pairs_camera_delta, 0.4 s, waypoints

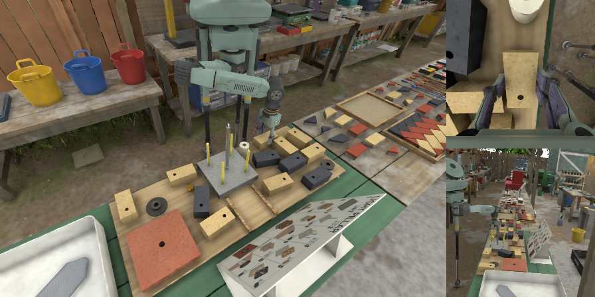R 203 -55 995, -2 71 70, -52 -61 60, 54. Base. Camera 715, 1 -71 -70

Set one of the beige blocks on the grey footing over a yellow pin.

position x=-3 y=-25 z=-26 rotation rx=+0.2 ry=-0.1 rz=-0.7 grip=-10 | base forward=+0 left=+0 turn_left=+0.0
